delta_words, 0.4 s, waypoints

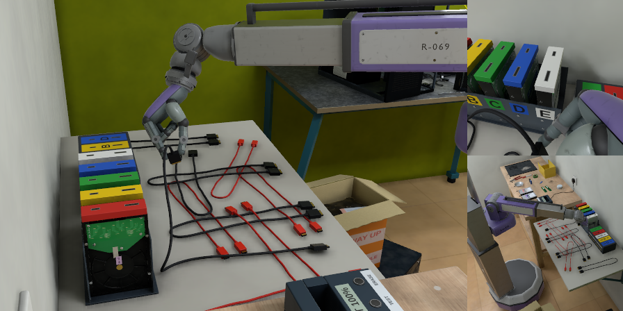R -114 457 972, 35 80 -50, -94 30 -17, 2, tips 15 31 122, 16 65 123, 7 33 70, -8 29 64, -17 31 57. Base. Camera 604, 1 43 90, 100 -2 0

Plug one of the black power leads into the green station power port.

R left 85 down 9 away 33 tipnear 5 ccw 7 tipleft 17 close 2t503519493i502483496m500500500r500500499l501500501 B500500500
